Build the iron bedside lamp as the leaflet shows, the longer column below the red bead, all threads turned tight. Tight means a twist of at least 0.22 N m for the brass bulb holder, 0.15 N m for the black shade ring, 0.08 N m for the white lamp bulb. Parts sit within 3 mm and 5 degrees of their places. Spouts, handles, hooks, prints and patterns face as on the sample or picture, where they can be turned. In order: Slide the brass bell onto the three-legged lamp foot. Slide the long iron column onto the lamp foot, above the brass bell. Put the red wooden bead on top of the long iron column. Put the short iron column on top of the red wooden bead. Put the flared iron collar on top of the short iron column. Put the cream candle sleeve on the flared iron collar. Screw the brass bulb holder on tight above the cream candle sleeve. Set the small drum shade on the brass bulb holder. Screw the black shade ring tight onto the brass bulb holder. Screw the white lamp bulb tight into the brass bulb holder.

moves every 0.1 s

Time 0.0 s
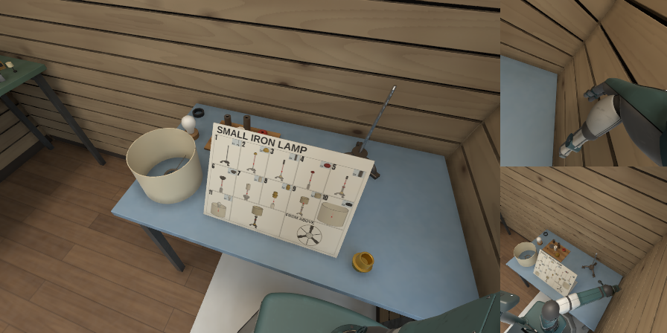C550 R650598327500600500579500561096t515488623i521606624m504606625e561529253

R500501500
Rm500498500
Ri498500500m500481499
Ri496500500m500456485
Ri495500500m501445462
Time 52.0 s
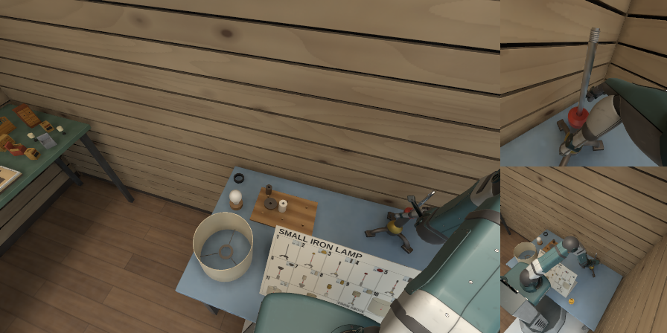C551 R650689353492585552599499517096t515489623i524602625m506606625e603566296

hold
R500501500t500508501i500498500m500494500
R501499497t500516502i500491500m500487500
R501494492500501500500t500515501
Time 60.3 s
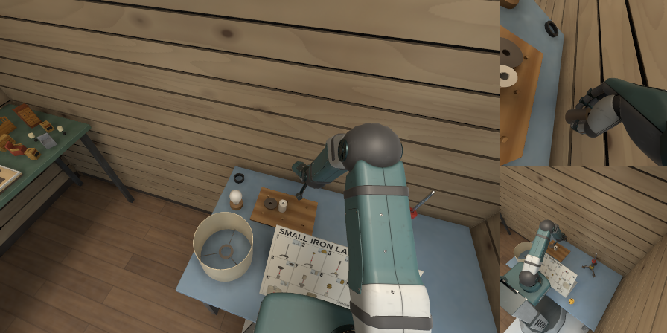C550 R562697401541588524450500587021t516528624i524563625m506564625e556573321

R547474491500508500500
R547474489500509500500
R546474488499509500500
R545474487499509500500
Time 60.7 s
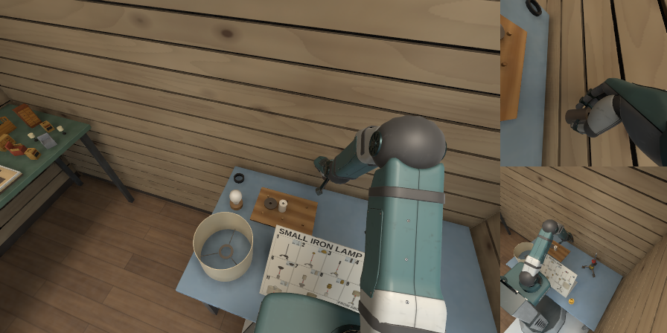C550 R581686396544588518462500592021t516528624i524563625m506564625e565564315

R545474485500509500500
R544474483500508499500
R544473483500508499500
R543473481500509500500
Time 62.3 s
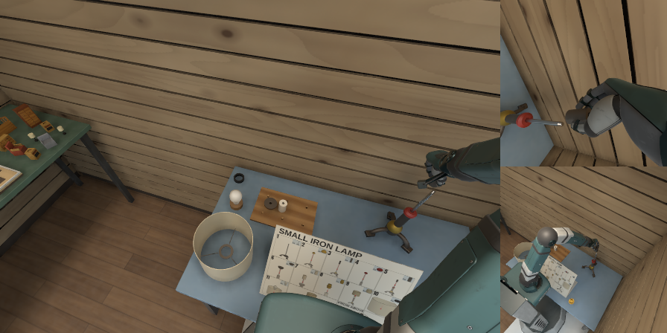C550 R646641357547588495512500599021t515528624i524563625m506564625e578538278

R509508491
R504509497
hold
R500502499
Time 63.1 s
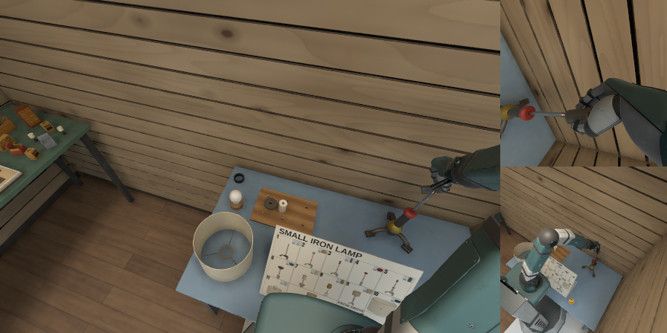C550 R648644355546588493515500599021t515528624i524563625m506564625e580539278

R500501501501504503500
R500501500502505504500
R501502500502506505500
R501502500502506505500
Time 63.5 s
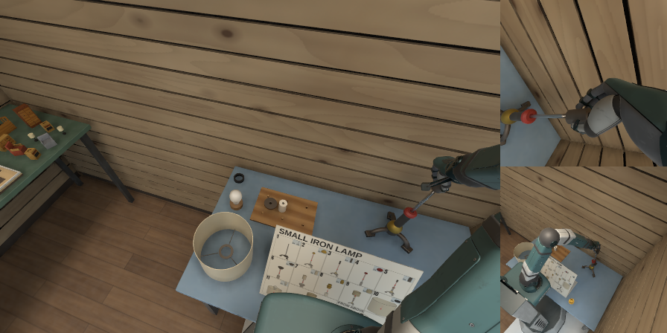C550 R648645355541591493520499598021t515528624i524563625m506564625e581540279

R500504500501504504500
R500507500501502502500
R500509500
R500511500
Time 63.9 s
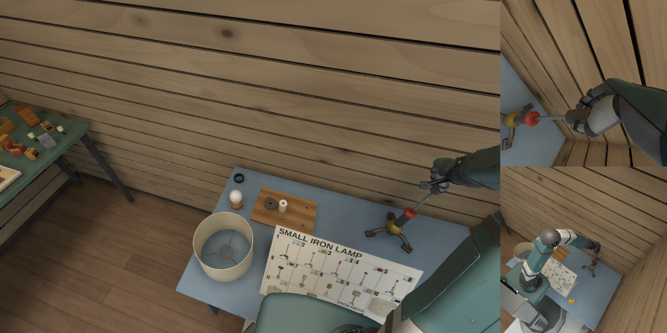C550 R648647355537593492526498597021t515528624i524563625m506564625e582540280

R500514500
R500518500500500500500
R500525500
R500532500
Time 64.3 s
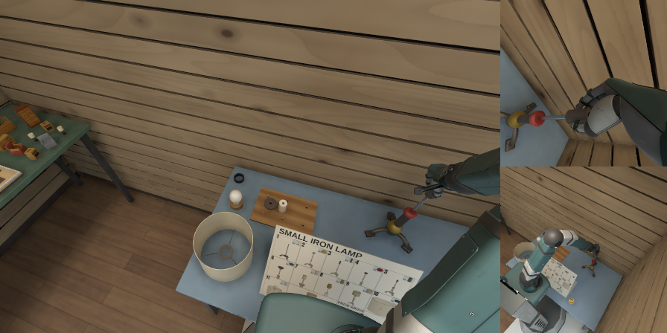C550 R648655355537593492526498597021t515528624i524563625m506564625e585543284

R500537500
R500538500
R500536500
R500532500
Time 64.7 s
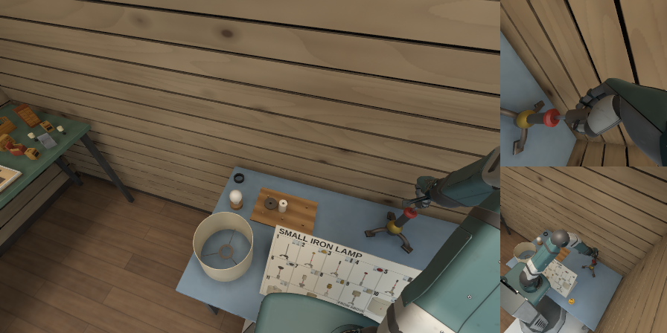C550 R648671355536593492526498597021t515528624i524563625m506564625e591551291

R500525500
R500518500
R500513500
R500509500
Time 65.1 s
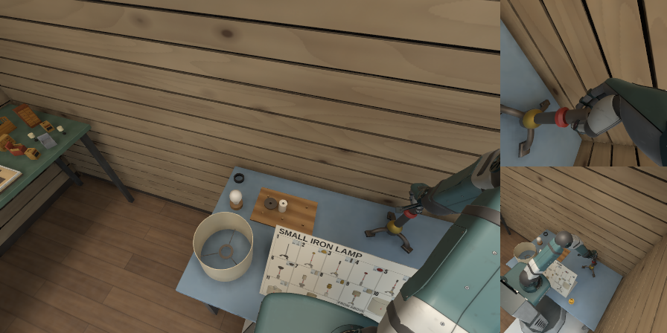C550 R648679355537593492526498597021t515528624i524563625m506564625e594556294

R500505500
hold
hold
Rt502514496i499492497m500494497
Rt500505499i500497499m500498499
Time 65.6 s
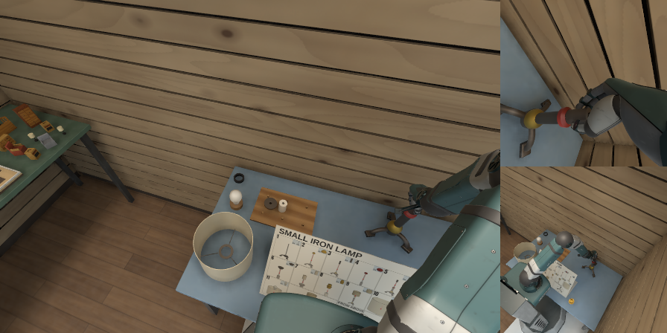C550 R648680355537593492526498597021t515528624i524563625m506564625e595557295

Rt500499500i500501500m500501500
Rt500497500i499503500m500503500
Rt500495500i499505500m500505500
Rt500491500i500512500m500511500
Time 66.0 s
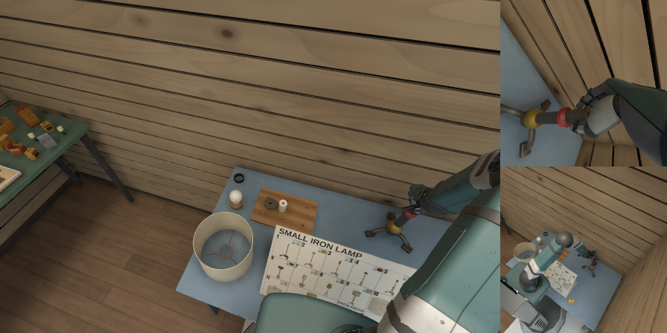C550 R648680355537593492526498597028t515524624i524566625m506567625e595557295

Rt500494500i500510500m500508500
Rt500497500i500505500m500504500
hold
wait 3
R496498500t500489500i500511500m500511500
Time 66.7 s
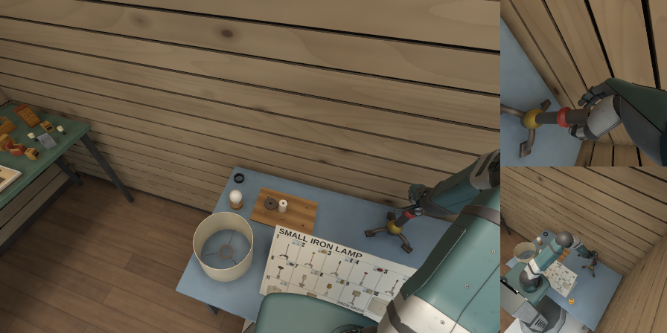C550 R648680355537593492526498597041t515518624i524575625m506575625e595557295

R492494502500499500500t500485500i500515500m500515500
R484489504500497500500
R477487508501497501500
R470493514502498503500
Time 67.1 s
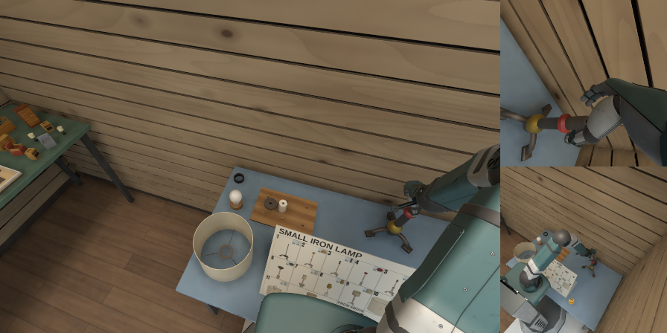C550 R642676357536593494522497597070t515504624i524589625m506589625e590553294

R465501520503499505500
R461510525505500507500
R459515526505501508500
R458517526505501509500
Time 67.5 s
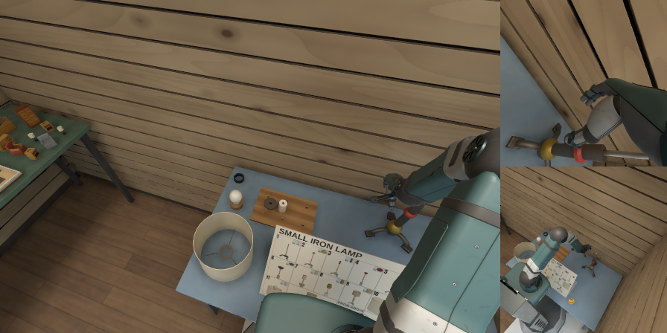C550 R626679367527596500523494597071t515503624i524589625m506590625e585554299

R457517525505501509500
R455517523505501509500
R454517521505502509500
R454518519505502509500
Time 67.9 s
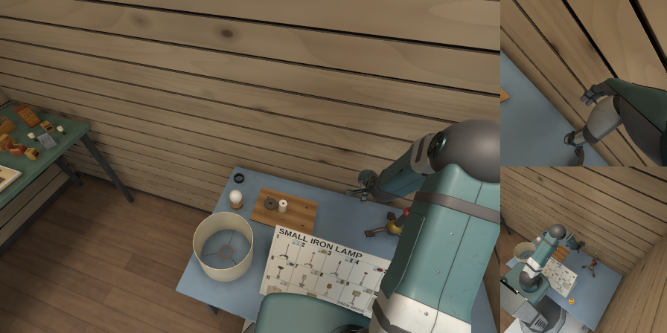C550 R607686376514599506526490596071t515503624i524589625m506590625e579559307

R453517518504501509500
R452517516503501510500
R452518513503501510500
R452518511503501510500
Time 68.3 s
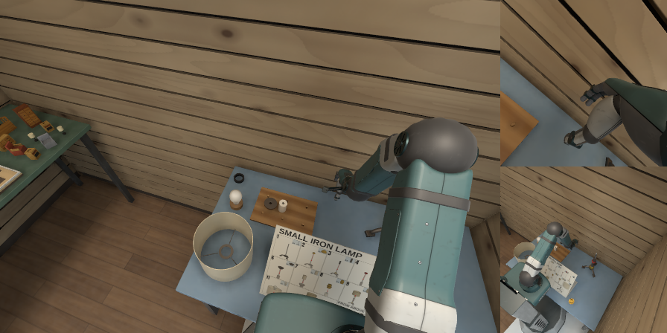C550 R586693383501599511529489595071t515503624i524589625m506590625e572564314

R451517510503501510500
R451517508503501510500
R451517507502501510500
R451518504501501510500
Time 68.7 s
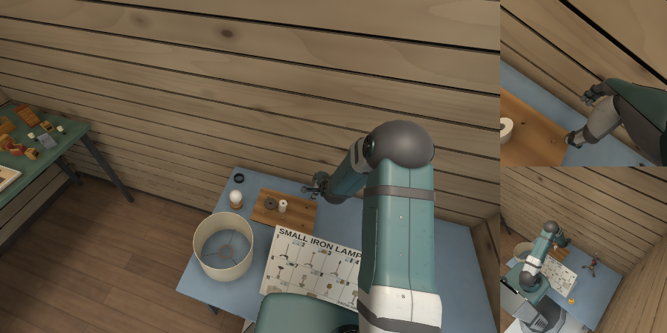C550 R565700387487598514532491594071t515503624i524589625m506590625e562570320

R450518502501501510500
R450518500501501510500
R451518499501501510500
R451518496500501510500
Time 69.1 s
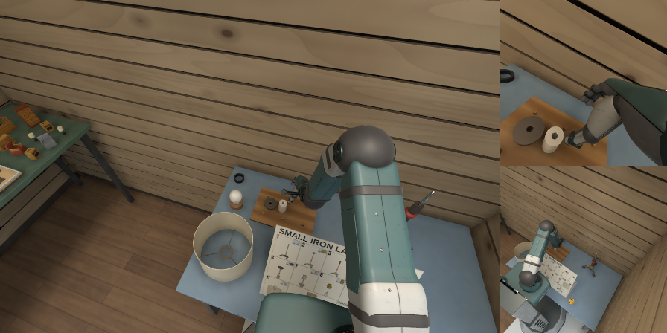C550 R544707387472595516535495594071t515503624i524589625m506590625e552577324

R453518495500501510500
R461519495500501508500
R472520495500501506500
R484517497
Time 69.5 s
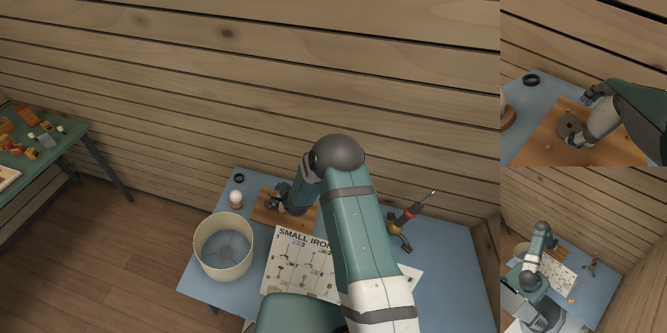C550 R527715385461591516537499593071t515503624i524589625m506590625e543585326

R494513499500500501500
R499508500
hold
hold
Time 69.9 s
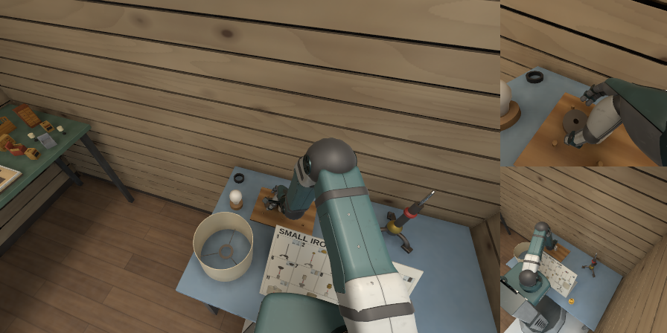C550 R526718385460591516537500593071t515503624i524589625m506590625e542588327

R500500500
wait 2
R500505500
R500510500
R500514500
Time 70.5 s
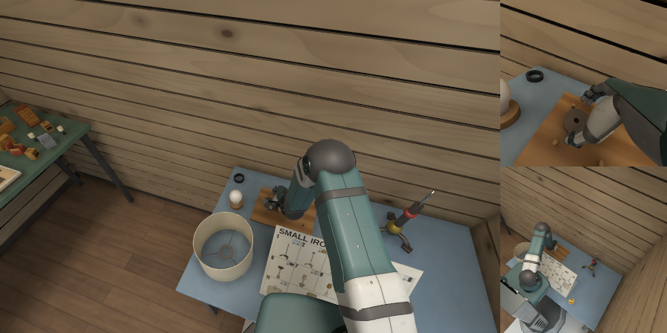C550 R526720385460591516537500593071t515503624i524589625m506590625e542589328

R500516500
R500514500
R500510500
R500506500
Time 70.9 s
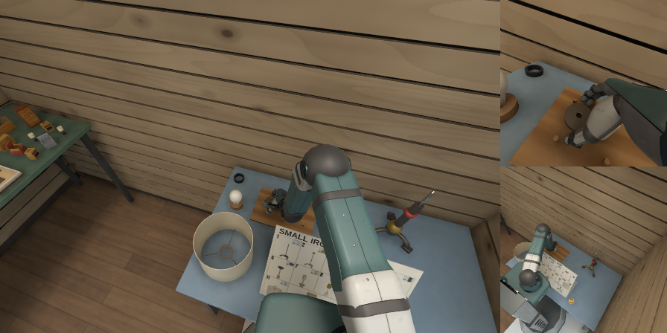C550 R525725385460591516537500593071t515503624i524589625m506590625e541594329

hold
hold
hold
Rt500505500i500495500m500495500
hold
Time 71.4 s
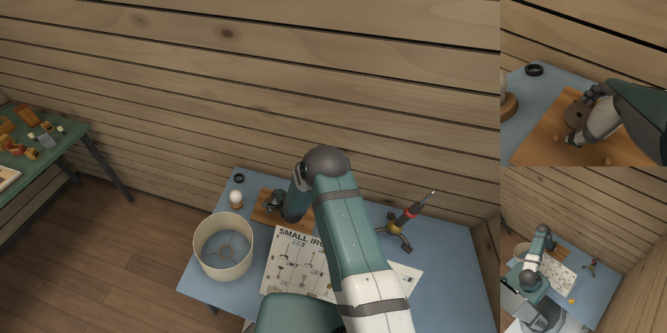C550 R525726385460590516537500593066t515506624i524587625m506587625e541595329

Rt500505500i500495500m500495500
Rt500505500i500495500m500495500
Ri500495500m500495500
Rt500504500i500495500m500495500
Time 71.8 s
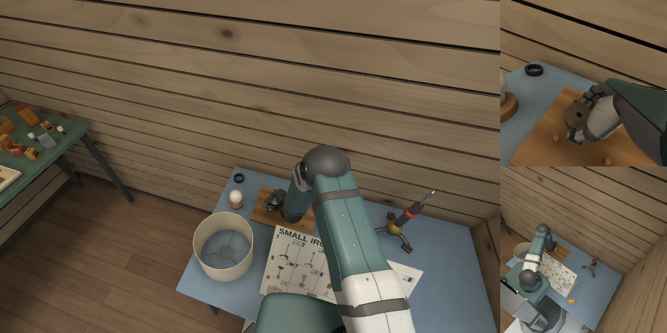C550 R525726385460591516537500593055t515511624i524581625m506581625e541595329

Rt500504500i500495500m500495500
Rt500499500i501500500m500495500
Rt500507500i500498500m500497500
Rt501515498i499494499m500495498
Rt501522497i499490499m500492498
Ri499491499
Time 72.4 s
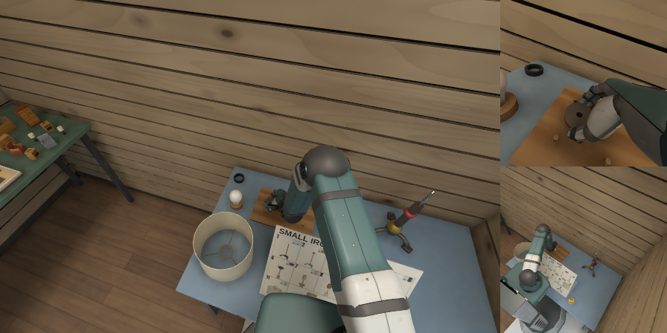C550 R525726385460591516537500593051t515513624i524579625m506579625e541595329

R500498500t501521497i499489499m500489498
R500493500
R500484500
R500473500
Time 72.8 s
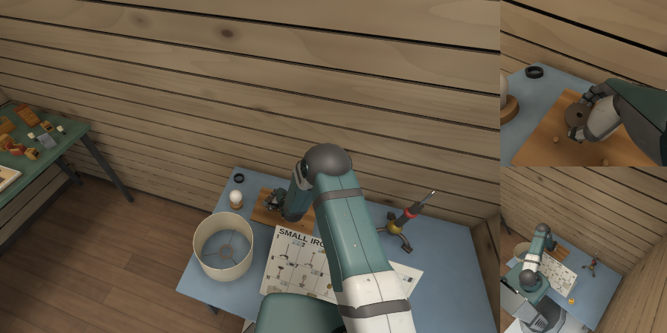C550 R525722385460590516537500593050t514513624i524578626m506578626e542592328

R502462500
R506453501500501500500
R514451502500503500500
R523455504500505500500
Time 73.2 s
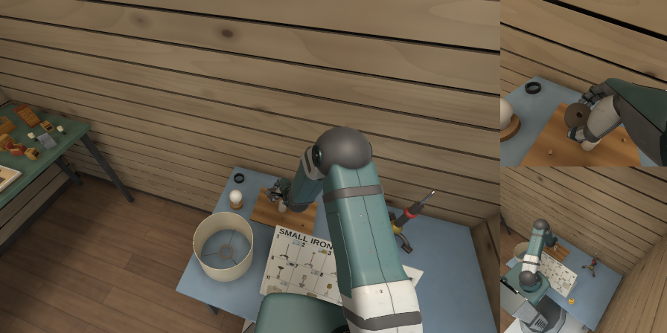C550 R529704385461590517539499592050t514513624i524578626m506578626e544575322

R532460505499507500500
R539465505499508500500
R544471504500509500500
R547475503500510500500
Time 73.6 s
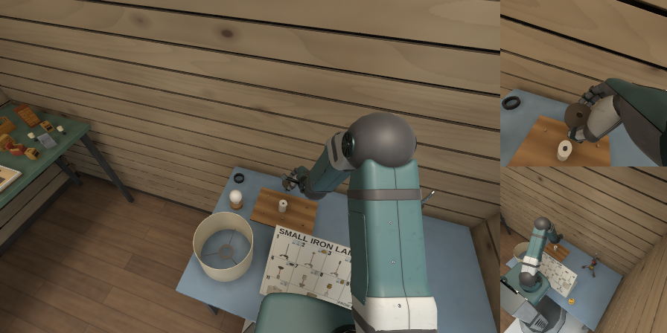C550 R542689387462591520547500588050t514513624i524578626m506578626e553562315

R549477501500510500500
R550478499500510500500
R551479497500510500500
R551480496500510499500
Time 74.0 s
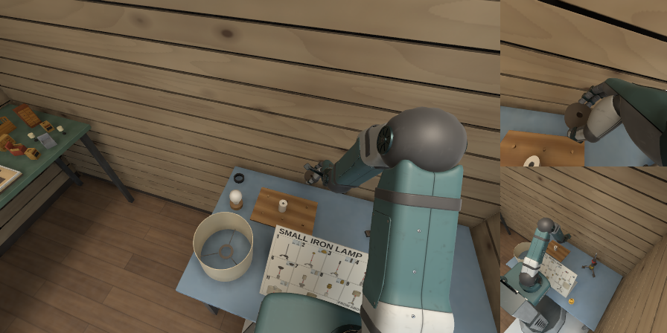C550 R565678388466590526562500579050t514513624i524578626m506578626e562555308

R550480494500510499500
R550479492500510500500
R550479490500510500500
R550479488500510499500t503521496
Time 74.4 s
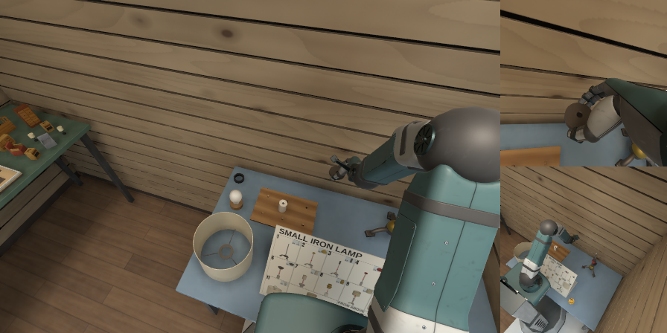C550 R586669385470590531573500569050t514513624i524578626m506578626e569550301

R549479486500510499500
R548479484500510500500
R548480482500510500500
R548480481500510499500
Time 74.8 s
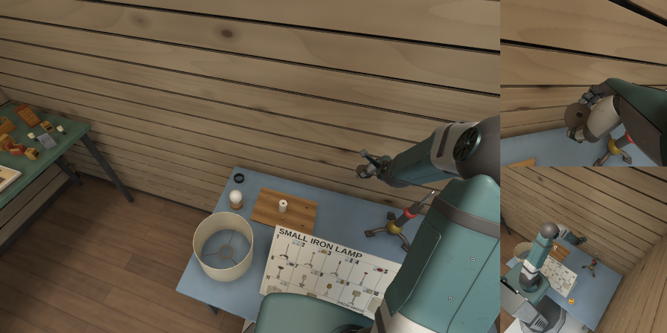C550 R607660379475590535582500557050t515513624i524578626m506578626e575545292

R547479479500510499500
R545479477500510500500
R544479476500510500500
R544479474500510500500
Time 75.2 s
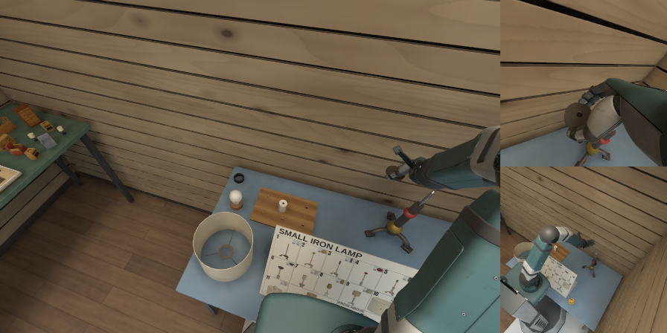C550 R626650370481590539590500544050t516513624i524578626m506578626e578541284

R543480472500510500500
R542480470500510500500
R537485472500508499500
R530495476500507499500
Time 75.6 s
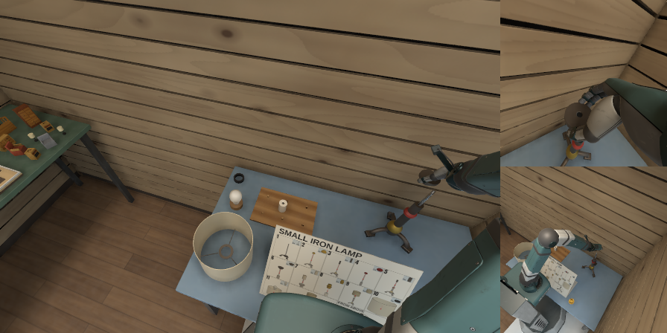C550 R644642358487590541595500531050t516513624i524578626m506578626e580538276

R520505484500505500500
R509510492
R503509497
R501505499
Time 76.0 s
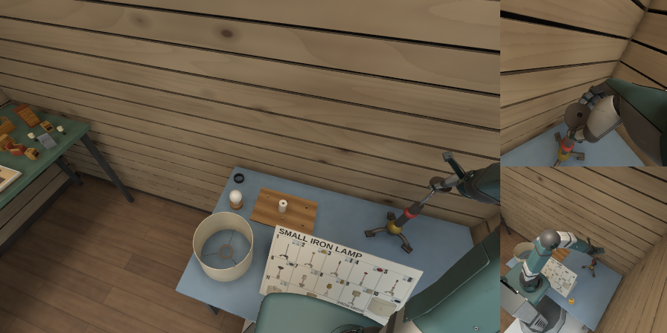C550 R649645354489590541596500527050t516513624i524578626m506578626e583539276

Rt501521497
hold
hold
R500503499499499499500
R500505499
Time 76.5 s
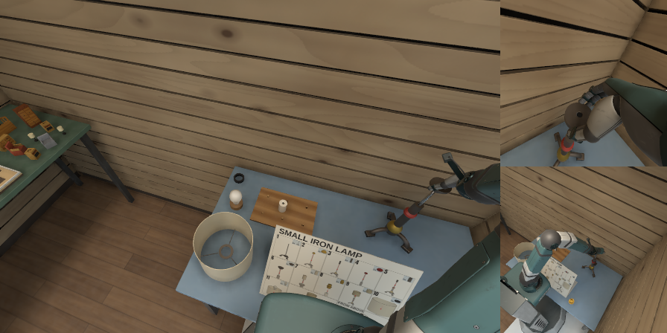C550 R649646354489591541596499527050t515513624i524578626m506578626e583540277

R500508500500499499500
R500510500
R500511500
R500512500
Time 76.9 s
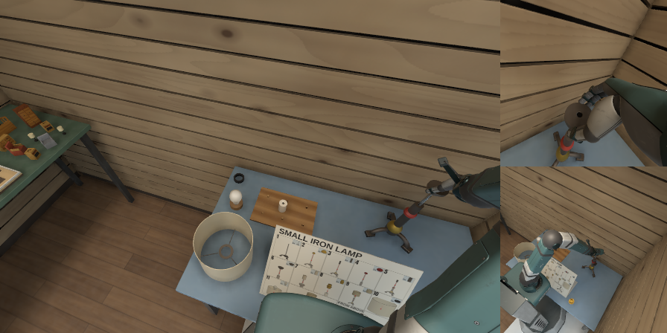C550 R649649354490591541596498528050t515513624i524578626m506578626e585541278

R500518500
R500525499
R500530500
R500532500
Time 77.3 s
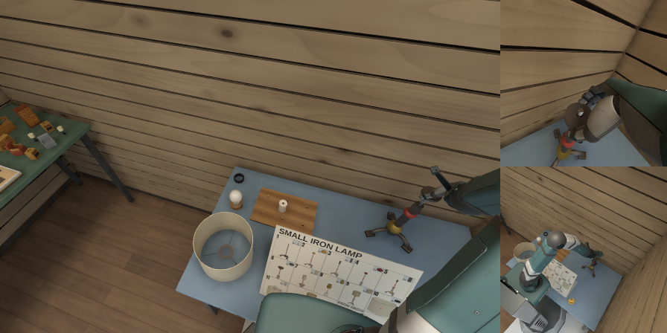C550 R649659354490591541596499528050t515513624i524578626m506578626e589545283

R500528499
R500521499
R500514499
R500509500
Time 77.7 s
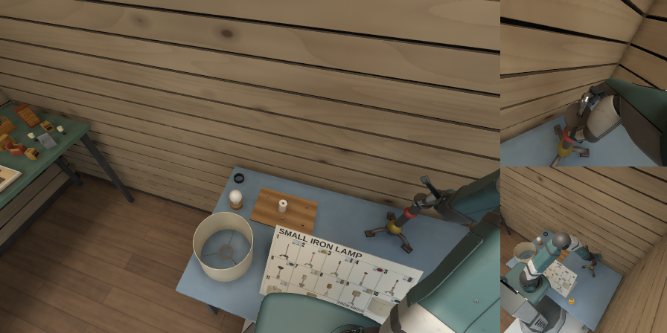C550 R649669354490591541596498528050t515513624i524578626m506578626e593550287

R500504500
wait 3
R500501500t500511499i499495499m500495499
Rt499500500i500499500m500499500
Rt500498500i500502500m500502500
Rt500496500i500504500m500504500
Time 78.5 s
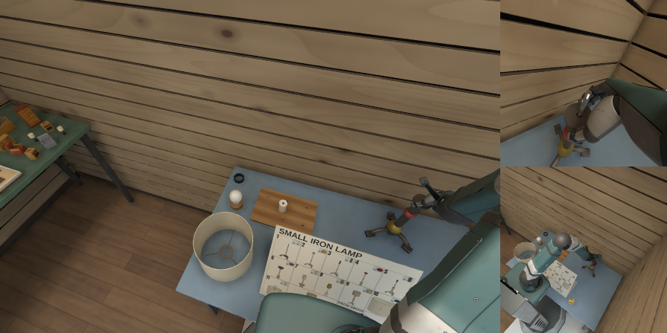C550 R649670354490591541596498528053t515511624i524579626m506579626e594551287

Rt500491500i500511500m500511500
hold
Rt500496500i500506500
hold
